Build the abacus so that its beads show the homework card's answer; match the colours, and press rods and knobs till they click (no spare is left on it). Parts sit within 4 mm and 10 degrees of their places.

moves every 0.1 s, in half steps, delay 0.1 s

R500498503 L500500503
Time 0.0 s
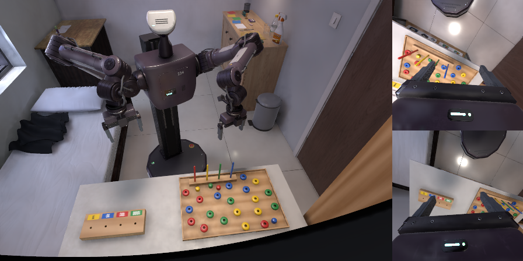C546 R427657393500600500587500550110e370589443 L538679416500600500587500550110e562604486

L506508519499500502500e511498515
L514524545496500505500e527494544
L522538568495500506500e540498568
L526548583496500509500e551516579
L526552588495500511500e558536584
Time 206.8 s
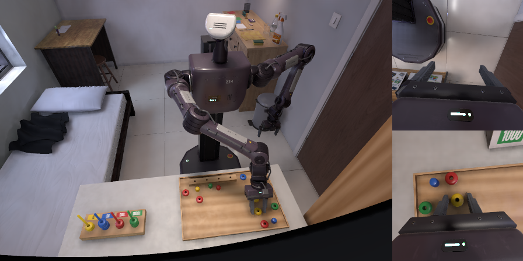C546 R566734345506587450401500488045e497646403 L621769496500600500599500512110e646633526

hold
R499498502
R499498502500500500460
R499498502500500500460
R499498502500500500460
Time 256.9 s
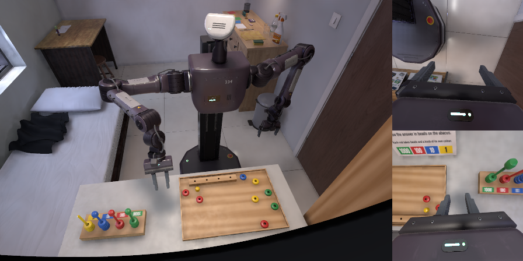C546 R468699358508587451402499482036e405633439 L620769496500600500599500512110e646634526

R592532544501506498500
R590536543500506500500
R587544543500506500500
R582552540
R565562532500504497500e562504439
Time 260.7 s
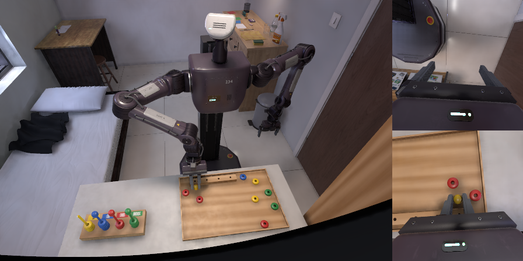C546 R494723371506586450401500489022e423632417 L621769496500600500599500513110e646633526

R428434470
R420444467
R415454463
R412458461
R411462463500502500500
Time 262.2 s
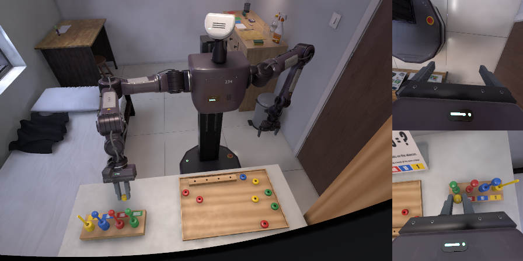C546 R424688338505587450401500490022e402634444 L620769496500600500599500512110e646633526

R409468462
R409472462e521474468
R409476462499502502500e526472460
R409484459e535478449
R411500463e542486442
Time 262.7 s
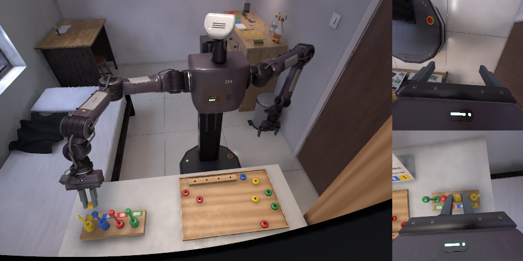C546 R399681327505587451400501491022e409627434 L620769497500600500599500513110e646633526

R428518470
R448532480
R473534490
R491526499
R499516502
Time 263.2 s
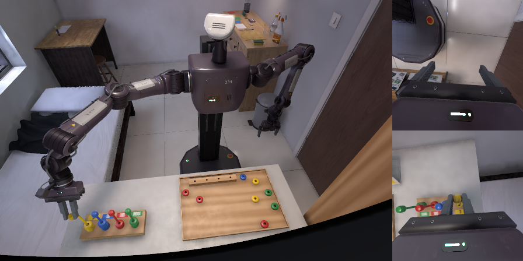C546 R387689321505587450400500491022e416629424 L620769496500600500599500512110e646633526

R500510503
R502510504
R502508504
R500504503
hold
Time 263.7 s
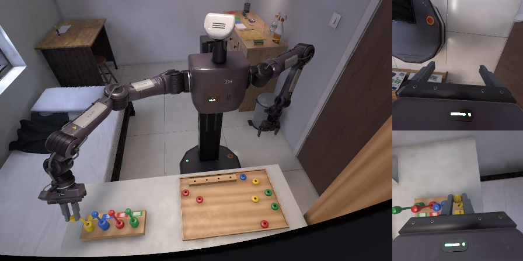C546 R386692321505587450400500491022e415631425 L620769496500600500599500513110e646633526

hold
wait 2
R503498502
R505498504
hold
hold
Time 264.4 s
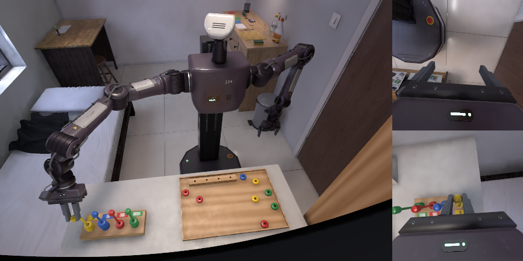C546 R387692322504587450400500491022e415631425 L620769496500600500599500512110e646633526

hold
R500500517
R498504530
R497508528
R498514516
R501516506
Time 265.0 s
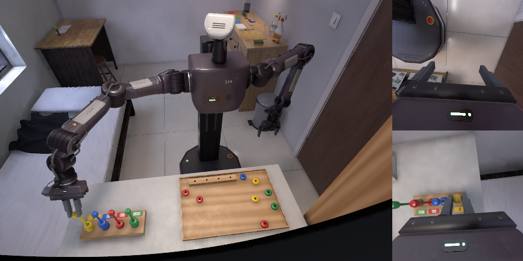C546 R386693326504587450400500491022e410632431 L620769497500600500599500512110e646633526

R502514501
R502506501
hold
hold
R502504501
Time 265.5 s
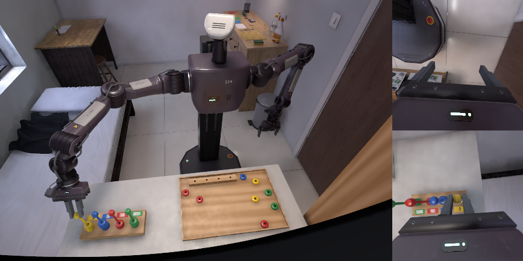C546 R386696326505587450400500491022e410633431 L620769496500600500599500512110e646633526

R502512501
R500514500
R500514500
hold
hold
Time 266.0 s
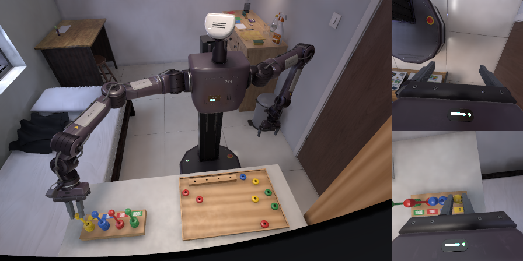C546 R386698326504586449400500492022e410634431 L621769497500600500599500513110e646634526

R500508503
R500502503
R500496503
R501492506
hold
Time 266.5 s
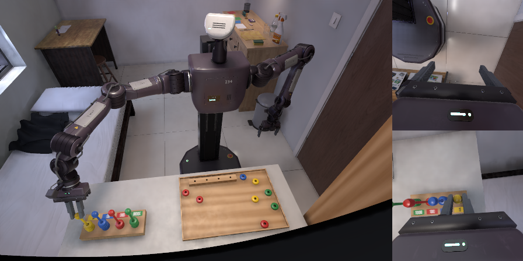C546 R386698326504587450400500491022e410633431 L620769496500600500599500512110e646634526

hold
R503492502498500499528
R503492502
hold
hold
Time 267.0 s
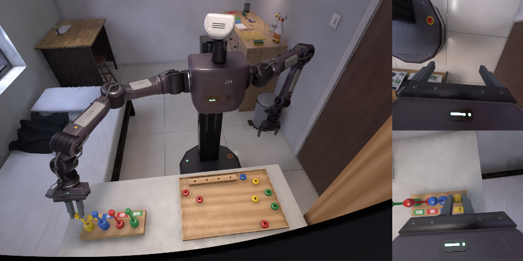C546 R386697326505587450400500491022e409633432 L620769496500600500599500512110e646633526

hold
hold
R500494503
R500470503
R499442504
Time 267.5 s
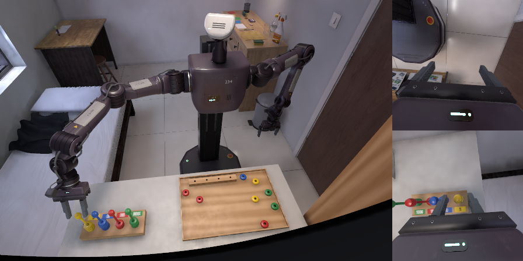C546 R386696326505587450400501491050e410632431 L620769496500600500599500513110e646633526

R495428511
R485428521
R469438537
R458454548
R460468548
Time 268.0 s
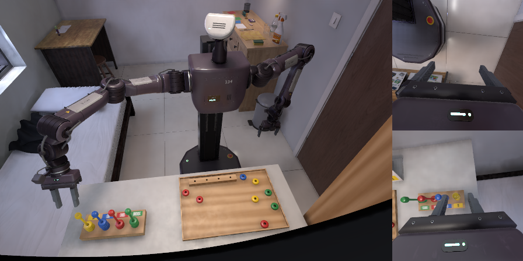C546 R381678332505586450400501491050e409627434 L620769496500600500599500512110e646633526

R469476537
R484486518
R498494506
hold
hold
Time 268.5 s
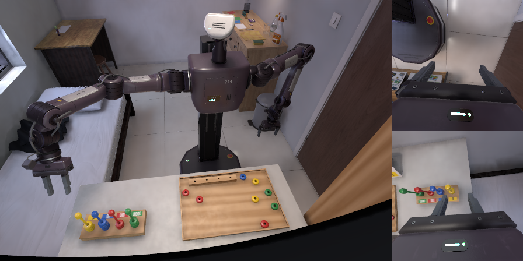C546 R375674338505586450400501491050e408626436 L620769497500600500599500513110e646633526

hold
hold
hold
hold
hold
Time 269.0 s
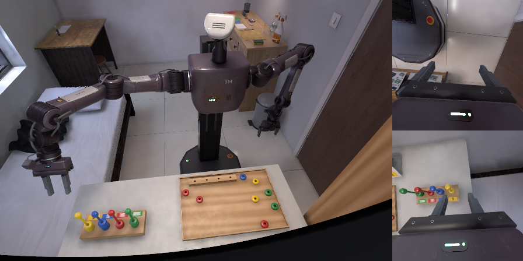C546 R375674338505586450400501491050e408626436 L620769496500600500599500512110e646633526

hold
hold
hold
hold
hold
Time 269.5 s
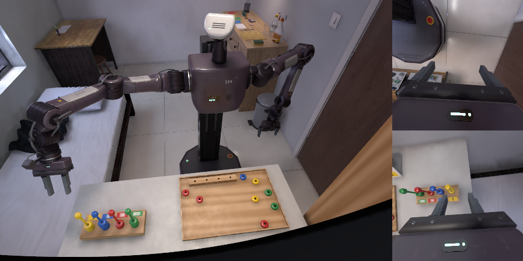C546 R375674338505586450400501491050e408626436 L620769496500600500599500512110e646633526

done
